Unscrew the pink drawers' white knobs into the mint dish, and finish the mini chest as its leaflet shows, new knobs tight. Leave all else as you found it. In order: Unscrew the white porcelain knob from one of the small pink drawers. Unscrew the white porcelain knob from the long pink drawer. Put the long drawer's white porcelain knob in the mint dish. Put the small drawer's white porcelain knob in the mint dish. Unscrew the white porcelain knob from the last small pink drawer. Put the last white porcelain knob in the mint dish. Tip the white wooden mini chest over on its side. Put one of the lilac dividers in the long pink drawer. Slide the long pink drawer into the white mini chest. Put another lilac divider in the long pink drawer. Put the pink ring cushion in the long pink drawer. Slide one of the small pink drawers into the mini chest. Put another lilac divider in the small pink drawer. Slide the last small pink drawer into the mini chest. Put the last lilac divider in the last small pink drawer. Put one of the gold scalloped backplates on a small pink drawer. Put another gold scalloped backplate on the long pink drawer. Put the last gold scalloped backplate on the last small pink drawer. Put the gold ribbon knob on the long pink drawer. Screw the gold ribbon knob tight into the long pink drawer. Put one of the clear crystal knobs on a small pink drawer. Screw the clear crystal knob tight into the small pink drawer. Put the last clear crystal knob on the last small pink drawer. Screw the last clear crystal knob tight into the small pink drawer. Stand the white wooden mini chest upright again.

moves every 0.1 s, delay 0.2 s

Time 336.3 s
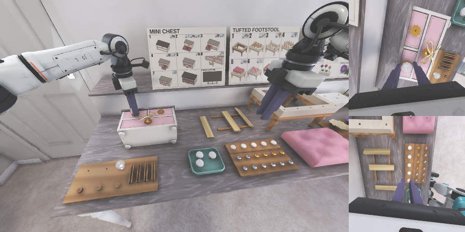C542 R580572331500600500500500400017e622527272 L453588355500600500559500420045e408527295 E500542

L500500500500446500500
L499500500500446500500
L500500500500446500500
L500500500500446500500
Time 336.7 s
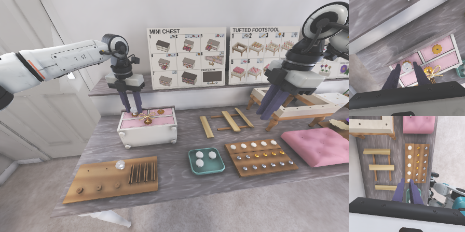C542 R580572331500600500500500400017e622527272 L453588355500600500600500490045e408526295 E500542

L500500500500445500500
L500500500500445500500
L500500500500446500500
L500500500500453500500e500495499
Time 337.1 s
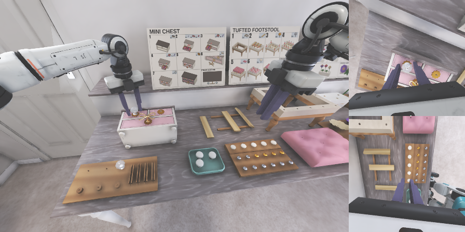C542 R580572331500600500500500400017e622527272 L453588355500600500573500568045e408525295 E500542

L500500500500474500500
hold
hold
L500500500500500500460
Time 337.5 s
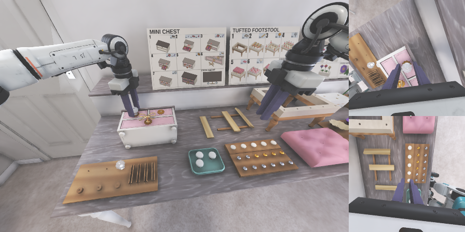C542 R580572331500600500500500400017e622527272 L453588355500600500518500598045e408524295 E500542

L500500500500500500460
L500500500500500500460
hold
L500500500500500500490
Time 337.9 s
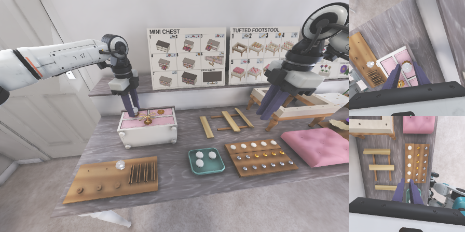C542 R580572331500600500500500400017e622527272 L453588355500600500517500599036e409524295 E500542

L500500500500500500490
L500500500500507500490
L500500500500527500500
L500500500500544500500
L500500500500550500500
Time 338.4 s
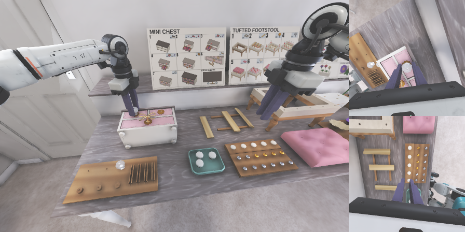C542 R580572331500600500500500400017e622527272 L453588355500600500521500598035e409524295 E500542

L500500500500552500500
L500500499500552500500
L500500499500551500500
L500500500500552500500
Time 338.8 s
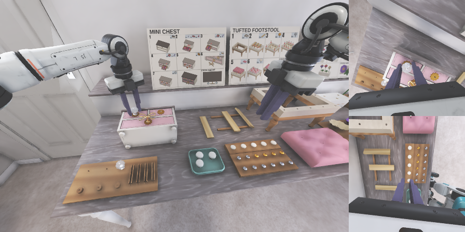C542 R580572331500600500500500400017e622527272 L453588355500600500582500558035e408525295 E500542

L500500500500552500500
L500500500500552500500
L499500500500552500500
L499500500500551500500
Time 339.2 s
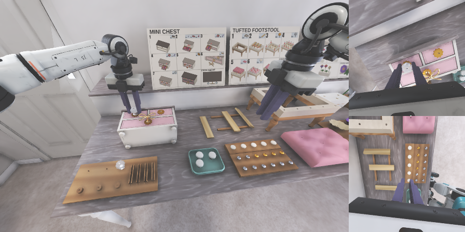C542 R580572331500600500500500400017e622527272 L454588355500600500598500482035e408527295 E500542

L499500500500551500500e500499500
L499500500500552500500
L499500500500552501500
L499500500500551501500
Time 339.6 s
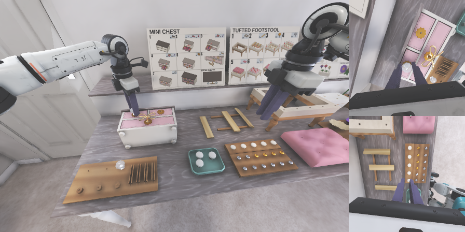C542 R580572331500600500500500400017e622527272 L454588355500600500556500417035e408527295 E500542

L499500500500552500500
L499499500500552500500
L499500501500551500500
L499500500500552501500
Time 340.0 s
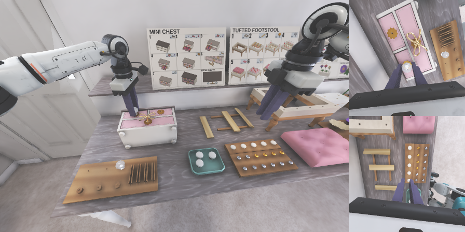C542 R580572331500600500500500400017e622527272 L454588355500600500479500402035e408528295 E500542

L499500500500552501500
L499500500500552500500
L499499500500548500500
L500499500500539501500
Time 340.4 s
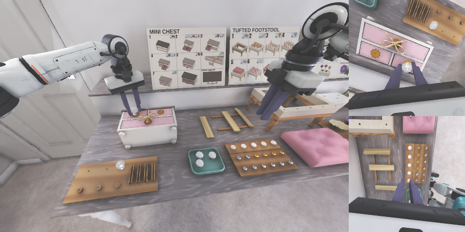C542 R580572331500600500500500400017e622527272 L454588355500600500415500447035e408529295 E500542

L500500500500529501500
L500499500500521500500
L499499500500515500500
L499500500500510500500
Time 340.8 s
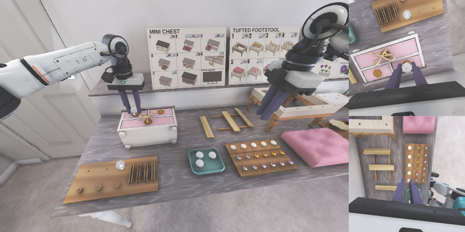C542 R580572331500600500500500400017e622527272 L454588355500600500400500505035e408530296 E500542

L500500500500507501500
hold
hold
L500500500500503500500
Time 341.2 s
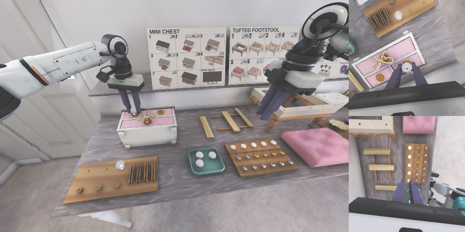C542 R580572331500600500500500400017e622527272 L453588355500600500402500520035e408530296 E500542

L500500500500503500512
hold
hold
hold
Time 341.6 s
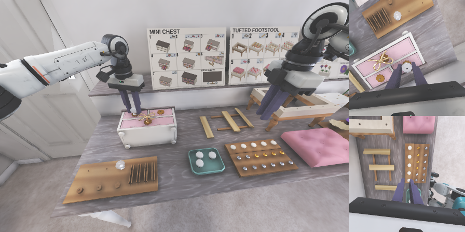C542 R580572331500600500500500400017e622527272 L453588355500600500402500521035e408530296 E500542

hold
hold
hold
hold
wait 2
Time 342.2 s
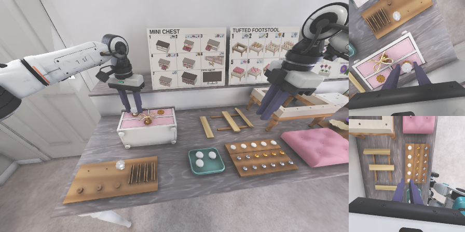C542 R580572331500600500500500400017e622527272 L453588355500600500403500523047e408530296 E500542

L500486500
L500471499500497500500
L500463496500483500500e502479497
L499464490500469500503
L496481476500460500500
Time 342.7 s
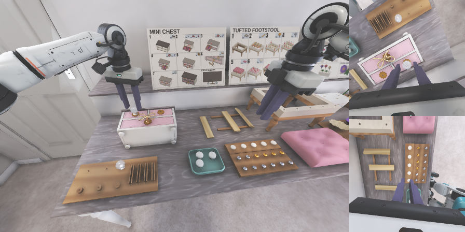C542 R580572331500600500500500400017e622527272 L453580354500600500402500518047e409527295 E500542

L494501462500456500500
L492514455500455500500
L493520453499454499500
L493523453499454499500e469506478
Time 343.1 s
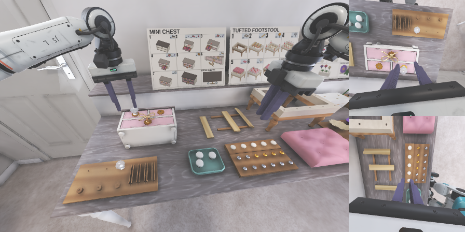C542 R580572331500600500500500400017e622527272 L452574342499600501410500457050e402522291 E500542

L493523453499454500500
L493523453499454499500
L493524454499455499500
L494529460499456499500
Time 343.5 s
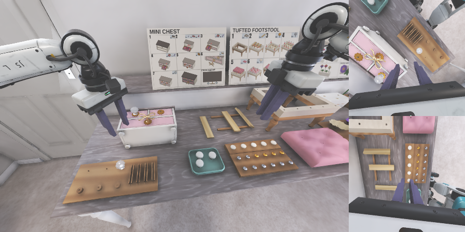C542 R580572331500600500500500400017e622527272 L449584321499600501460501409050e388525281 E500542

L496533469499457499500
L497533482498463499500e493508492
L499529493499472500500e497508498
L500517499500485500500e499506500
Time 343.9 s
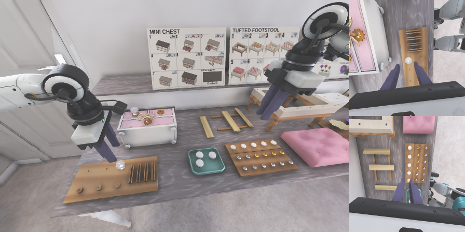C542 R580572331500600500500500400017e622527272 L446597306500600501524501403050e379530273 E500542

hold
hold
L500499500500500500500
hold
hold
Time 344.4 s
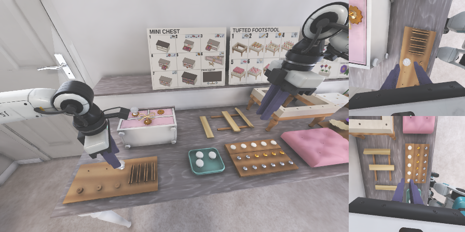C542 R580572331500600500500500400017e622527272 L446603305500600500543500410050e378532272 E500542

hold
L500511500
L499521500
L498524500
L499523500500499500500
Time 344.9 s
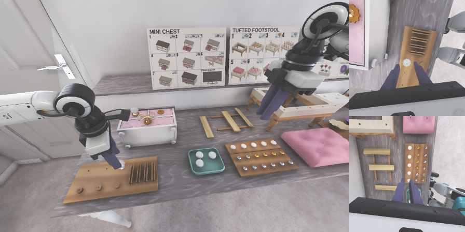C542 R580572331500600500500500400017e622527272 L446606305500600500543500410050e378532272 E500542

L500520500
L500516500
L500510500
hold
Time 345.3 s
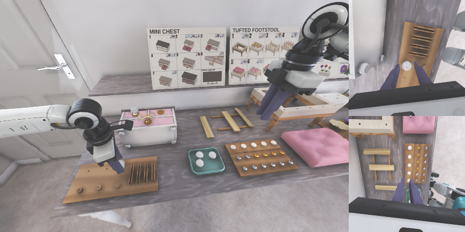C542 R580572331500600500500500400017e622527272 L446616305500600500544500410050e379537273 E500542

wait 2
L500499500500500500460
L500500500500500500460
L500500500500500500460
hold
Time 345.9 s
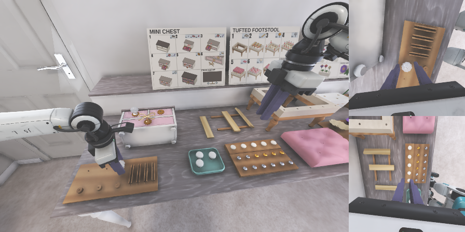C542 R580572331500600500500500400017e622527272 L446617305500600500544500410050e379538273 E500542

L500500500500500500464
hold
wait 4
L500486500
L500472500500499500500
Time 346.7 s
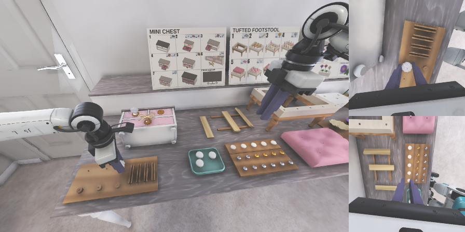C542 R580572331500600500500500400017e622527272 L446617305500600500544500410035e379538273 E500542

L501462501500492500500
L502456503499484500500e501480500
L505453507499476500500e505478504
L508453511500469500500e510478508
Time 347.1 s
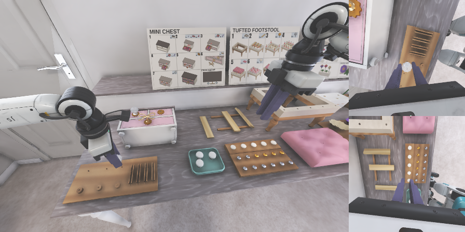C542 R580572331500600500500500400017e622527272 L446604305500600500552500414035e378534272 E500542

L511455517500466500500e515477512
L515458522500464500500
L519463526499463500500
L522468531500462500500
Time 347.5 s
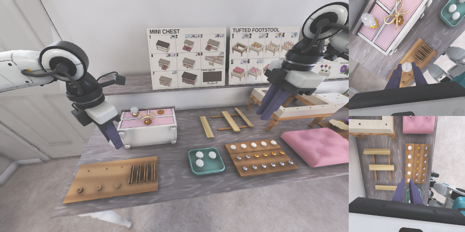C542 R580572331500600500500500400017e622527272 L450583311501600500585500448035e382524275 E500542

L524474535501461501500
L526480537501461501500
L528485539501460500500
L528490540501459500500e541487517
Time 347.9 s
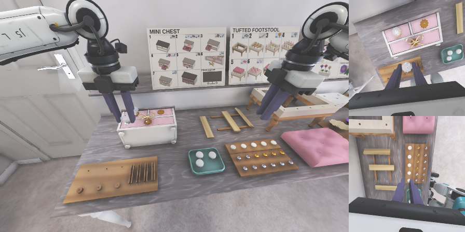C542 R580572331500600500500500400017e622527272 L460570326500600499600500505035e396515285 E500542

L527497540501458500500
L527502540501458500500
L525509537501457500500
L522514533502457501500
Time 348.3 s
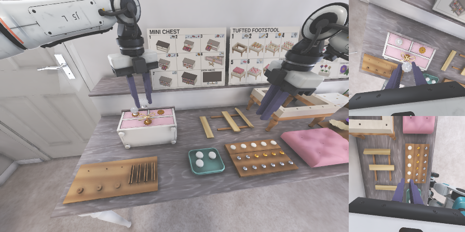C542 R580572331500600500500500400017e622527272 L472566343500600498577501564035e415510293 E500542

L518518527502458501500
L513521520501460500500
L507521513501466500500
L504517507501474500500
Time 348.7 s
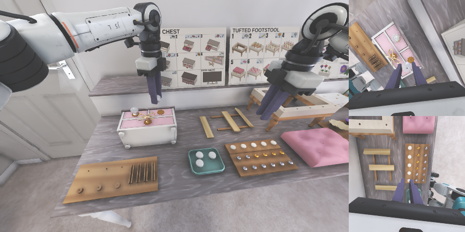C542 R580573331500600500500500400017e622527272 L482572356500600499522501598035e433513298 E500542

L502510503501485500500
hold
hold
hold
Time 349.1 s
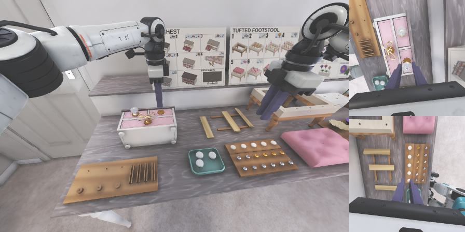C542 R580572331500600500500500400017e622527272 L483578359500600500489500599035e437516300 E500542

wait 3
L500504500
L500508501
L500511501
L500512500
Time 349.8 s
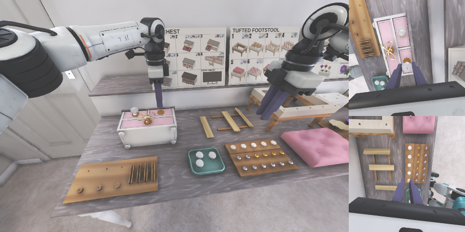C542 R580572331500600500500500400017e622527272 L483579359500600500489500599035e437517300 E500542

L500510499
L500508500
L500507500
L499505500
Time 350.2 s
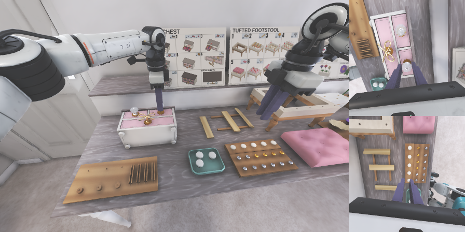C542 R580572331500600500500500400017e622527272 L483584359500600500489500599035e436519300 E500542

L499504500
L500504500
L500504500
L500503500
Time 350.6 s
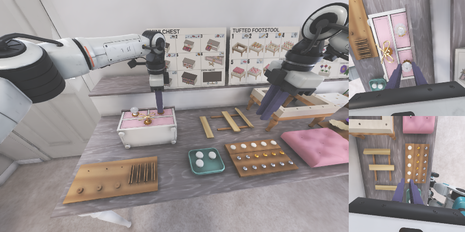C542 R580572331500600500500500400017e622527272 L483586359500600500489500599035e436520301 E500542

hold
hold
L500503500500524500500
L500503500500547500500
L500503500500554500500
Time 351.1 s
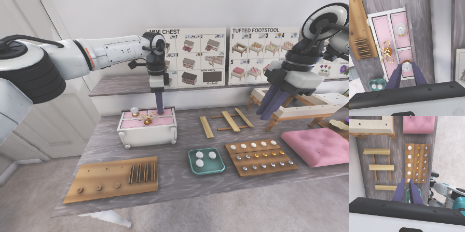C542 R580572331500600500500500400017e622527272 L483587359500600500489500599035e436520301 E500542

L500503500500551500500
L500503500500531500500
L500503500500511500500
hold
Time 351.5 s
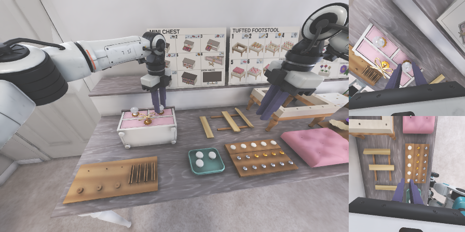C542 R580573331500600500500500400017e622527272 L483587359500600500560500580035e435522301 E500542

hold
L500498500
L500493500
L501492500
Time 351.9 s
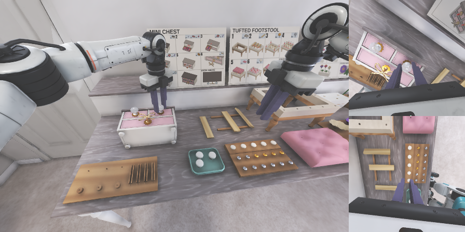C542 R580572331500600500500500400017e622527272 L483587359500600500567500574035e436522301 E500542

L501496500
hold
hold
hold
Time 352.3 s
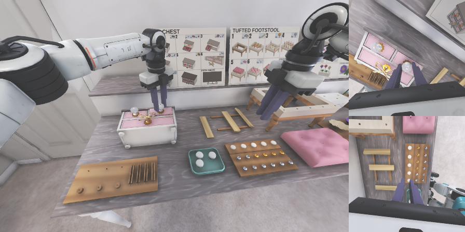C542 R580572331500600500500500400017e622527272 L483585359500600500567500574035e436521301 E500542

L500502500
L500504500
L499505500
L500504500
L500503500
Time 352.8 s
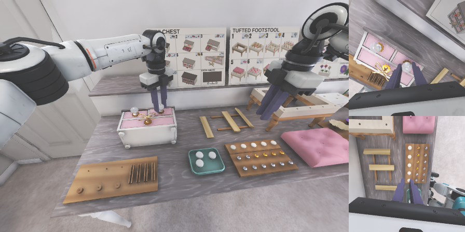C542 R580572331500600500500500400017e622527272 L483586359500600500567500574035e436521301 E500542

L500503500500503500500
L500503500500522500500
L500503500500543500500
L500503500500552499500
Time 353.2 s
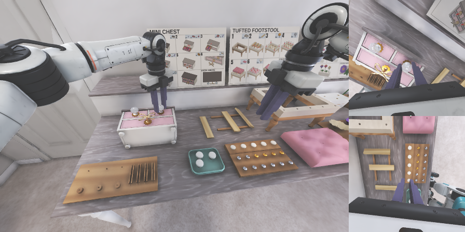C542 R580572331500600500500500400017e622527272 L483587359500600500568500573035e436522301 E500542

L500503500500554499500
L500504500500554500500
L501504500499554499500
L501504500499554499500
